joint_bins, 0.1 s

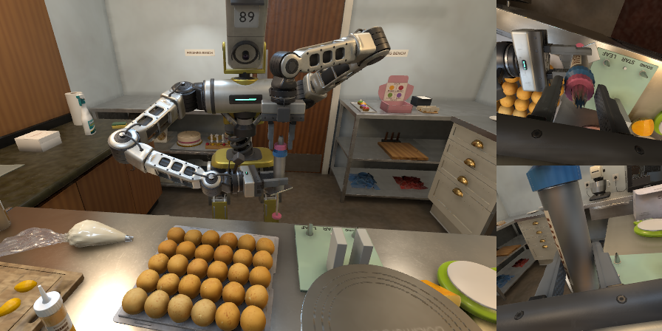R joints 68 34 -98 103 9 27 -125, 369 91 189, -9 100 0, 100 9 0, 33. L joints 131 28 -111 108 -56 80 65, 371 81 297, 0 0 -100, 11 99 0, 42. Torso joints 437. Base. Camera 1041 -57 560, -90 6 -44, 7 100 0

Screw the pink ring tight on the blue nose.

128 128 128 128 128 128 128 0 133 126 122 128 132 124 166 97 128 128 128 128
